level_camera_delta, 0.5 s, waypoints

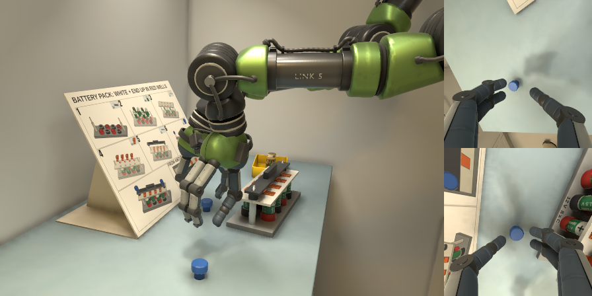R -23 301 763, 17 99 0, 99 -17 -1, 38, tips 0 -28 145, 12 27 147, -12 27 147. L -14 261 553, -24 94 -24, 69 34 64, 38, tips 0 28 146, 12 -27 147, -12 -27 147. Base. Camera 348, 1 25 97, 100 -4 0

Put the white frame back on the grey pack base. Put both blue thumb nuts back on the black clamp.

R500500500500500500501t500500500i500500500m500500500 L491518466516359498501t500500500i500500500m500500500 B500500500
